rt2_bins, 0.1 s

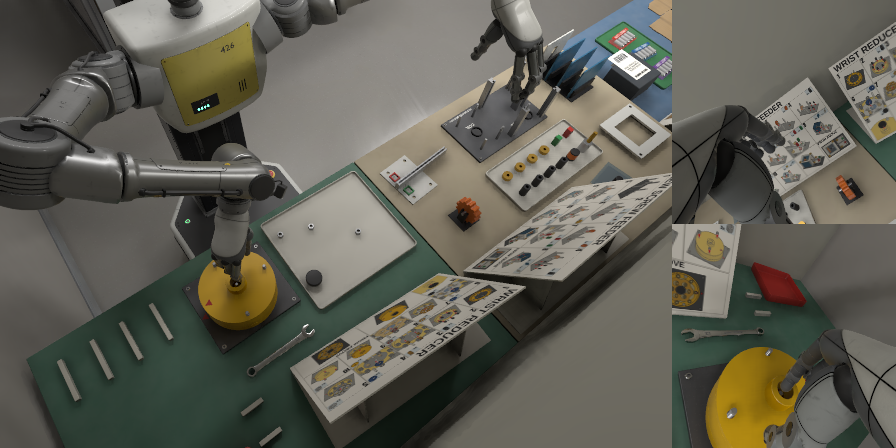R 513 -183 113, 1 1 -100, 64 -77 0, 25, tips 14 23 135, 16 82 135, 7 47 80, -11 44 71. L 590 381 405, 0 0 -100, -100 0 0, 104, tips 9 10 133, 25 -112 135, 7 -113 135, -11 -113 131. Base. Camera 915 -279 1025, -35 31 -88, 60 80 4

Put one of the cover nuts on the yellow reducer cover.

0 120 144 127 128 128 133 218 128 126 128 128 125 128 128 128 128 128 128 128 128 128 128 128 128 128 0 128 128 128 128 128 128 128 128 128 128 128 128 128 128 128
